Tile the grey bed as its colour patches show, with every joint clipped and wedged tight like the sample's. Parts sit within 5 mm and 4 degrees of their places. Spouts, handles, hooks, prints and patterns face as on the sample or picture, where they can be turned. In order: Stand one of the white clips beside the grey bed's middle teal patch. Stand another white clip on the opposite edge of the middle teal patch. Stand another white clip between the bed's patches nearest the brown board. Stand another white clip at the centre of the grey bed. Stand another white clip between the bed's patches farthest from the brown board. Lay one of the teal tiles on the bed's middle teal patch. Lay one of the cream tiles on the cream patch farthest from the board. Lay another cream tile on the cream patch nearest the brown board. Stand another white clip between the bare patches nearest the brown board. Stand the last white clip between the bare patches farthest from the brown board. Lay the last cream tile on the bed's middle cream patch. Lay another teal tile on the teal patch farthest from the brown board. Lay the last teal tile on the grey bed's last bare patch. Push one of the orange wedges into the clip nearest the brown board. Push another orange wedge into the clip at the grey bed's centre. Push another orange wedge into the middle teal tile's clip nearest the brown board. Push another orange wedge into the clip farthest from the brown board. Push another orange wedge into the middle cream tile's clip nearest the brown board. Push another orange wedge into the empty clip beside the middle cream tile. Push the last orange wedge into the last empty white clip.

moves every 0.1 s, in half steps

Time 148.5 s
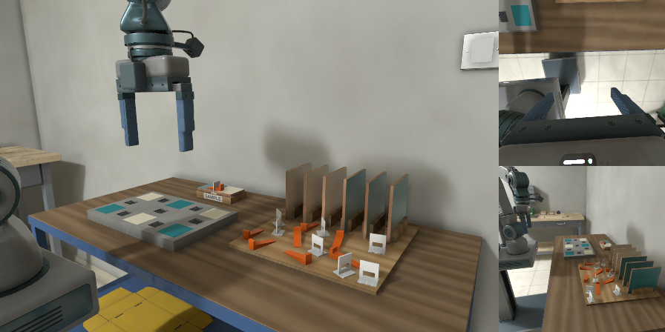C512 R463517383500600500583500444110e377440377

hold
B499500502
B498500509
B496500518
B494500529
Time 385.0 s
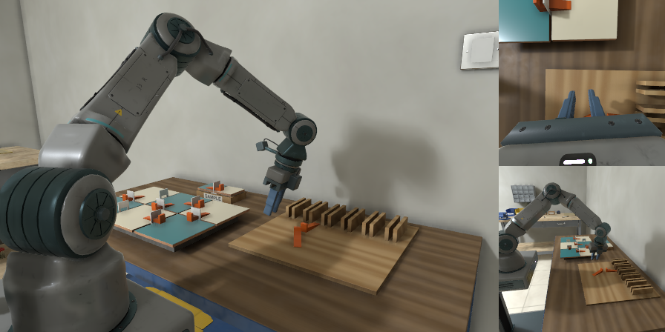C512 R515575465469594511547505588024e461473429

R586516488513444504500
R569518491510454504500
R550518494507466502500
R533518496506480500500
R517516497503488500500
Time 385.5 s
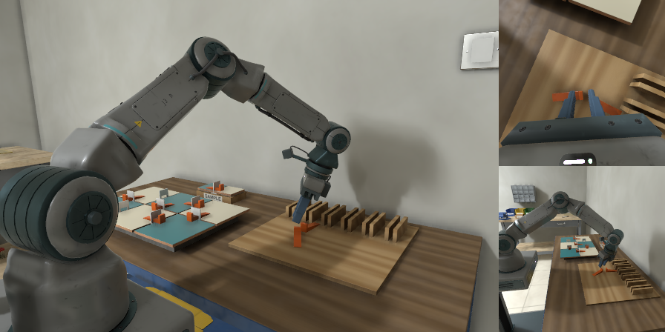C512 R529580463463593507516499599024e478485429

R510512499
hold
hold
hold
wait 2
R496504499
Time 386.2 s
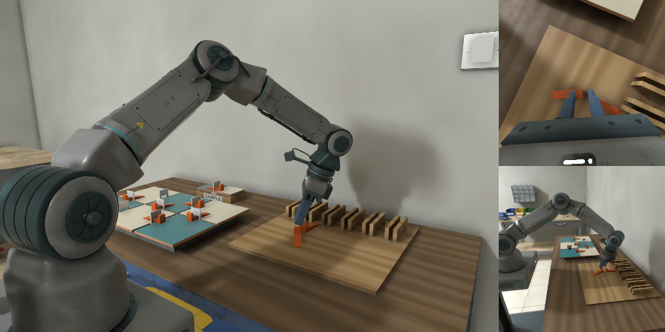C512 R530581463463593506514499599024e480486429

R493512498
R493520498
R494526497
R497522497
R500514500501500501500
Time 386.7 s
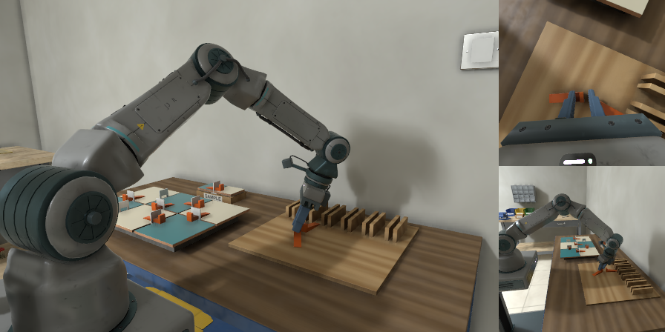C512 R529586463463593506515499599024e480487430

hold
R500502500
hold
R500502500500500500476
hold
hold
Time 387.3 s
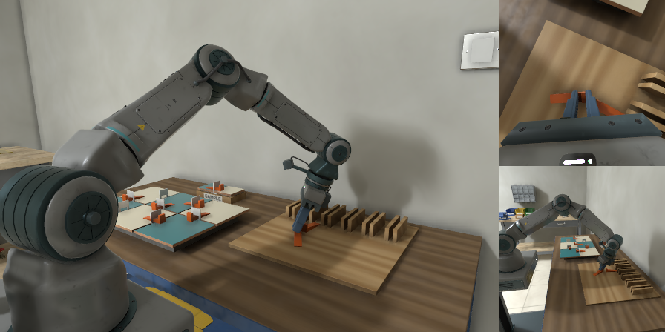C512 R529586463463593507515499599007e480488430

hold
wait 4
R499494499
R497478500
R493452501
R483434505500496500500
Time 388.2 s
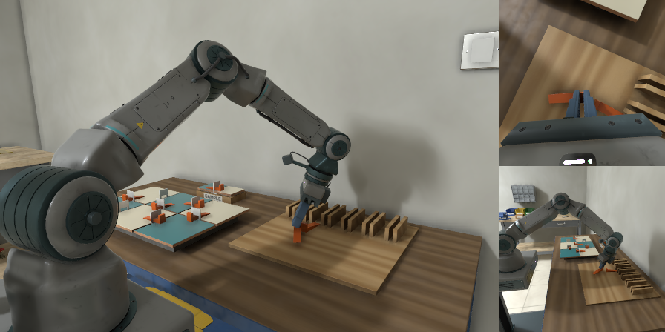C512 R528581463463593507515498599007e479485429

R456438515499490501500
R428452526499484501500
R406468533499480499500
R398480535500480500500
R398486535500478500500
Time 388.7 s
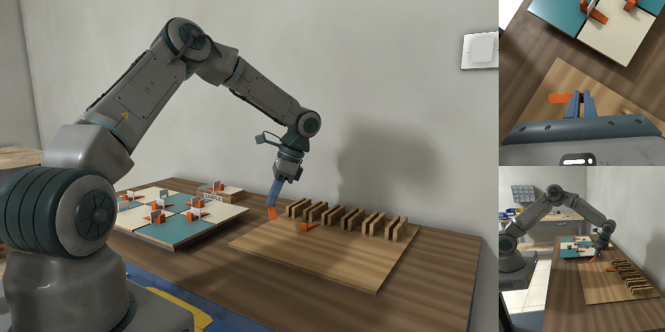C512 R509570470462593501501499600007e464475429

R398490535500478500500
R395488535500478500500
R395488535499478501500
R398488535499478501500
R398488535500478500500
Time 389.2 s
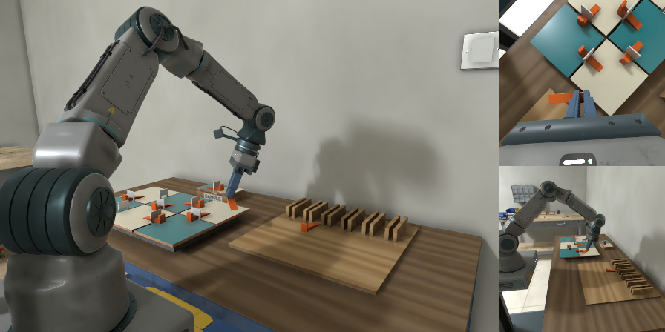C512 R481567479463593493480500598007e449470429

R398488535501478501500
R398488535501478501500
R398490535500478500500
R396488537500478500500
R396488537500478500500
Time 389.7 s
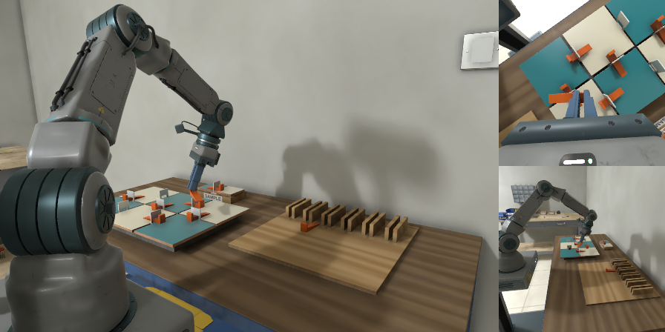C512 R454563489465593486461499592007e436469429

R399490537500478500500
R398490535500478500500
R398488535500478500500
R398488535501478501500
R398490535500478503500
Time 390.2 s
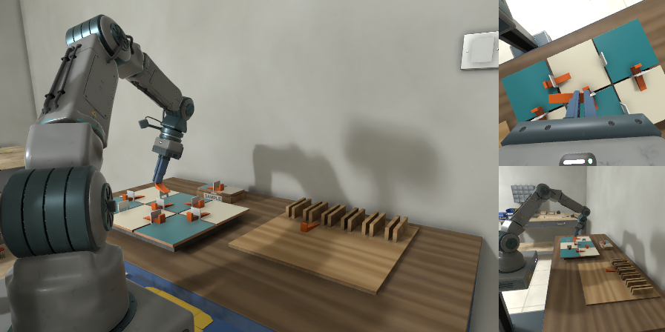C512 R427561499469593479443499582007e424473432

R398488535500478500500
R398490535500478500500
R398490535500478500500
R401496536500480500500
R409512533501482501500
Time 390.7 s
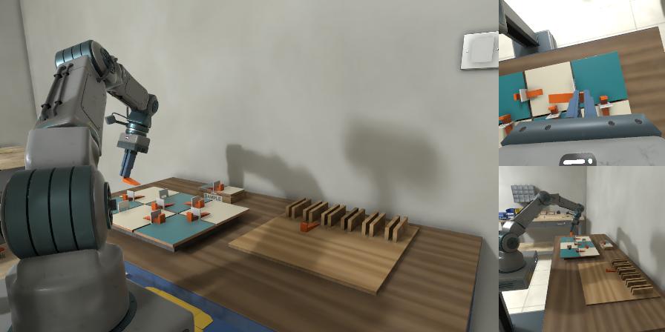C512 R400558508474593473427500569007e414485438

R422532529501484501500
R445552521499488501500
R464564512499492501500e477560520
R483564505501496501500
R493554501
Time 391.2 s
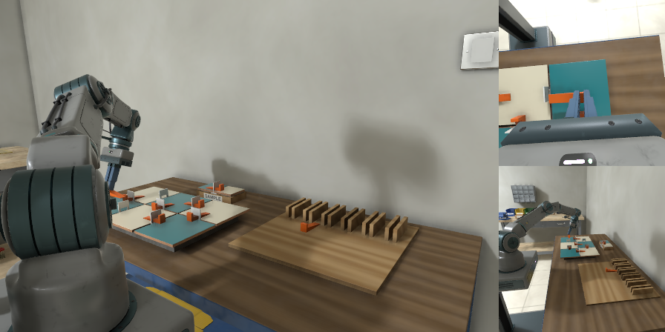C512 R386570513476592470421499561007e408500444

R500538500
R501524501
R501512499
R501504499
hold
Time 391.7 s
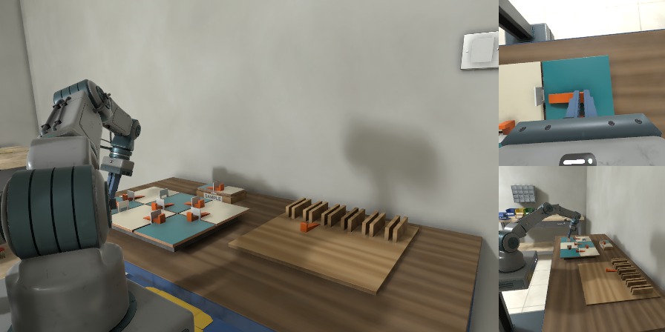C512 R386577513476593471421499561007e407502445

hold
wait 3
R500502494497500497500
R502506487496498496500
R504508484494498494500
R509508483
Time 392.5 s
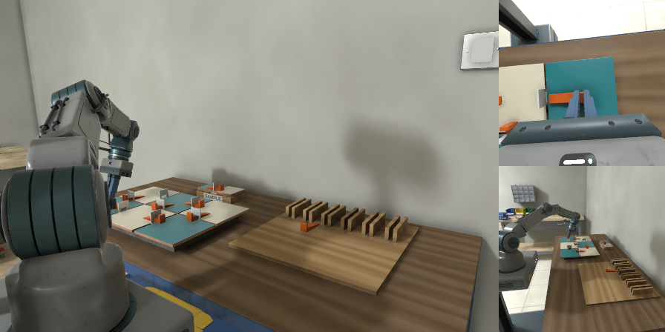C512 R387578511479592468420503560007e406503445

R511504486497500497500
R513504487
hold
hold
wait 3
R509504494
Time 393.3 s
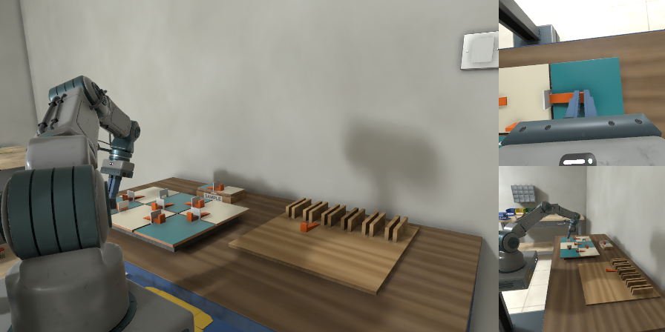C512 R388579509480592467420504560007e406500444

R514504489500500500500
R521506485
R523508483501500501500
R521510485
R520512483
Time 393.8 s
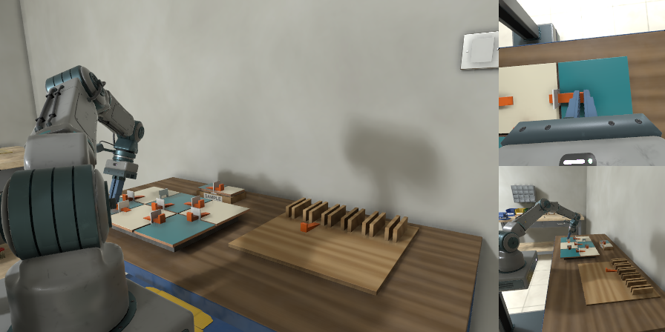C512 R392579506479593469420502560007e406495442

R519516485
R519518485
R521518485
R524520482
R529520481
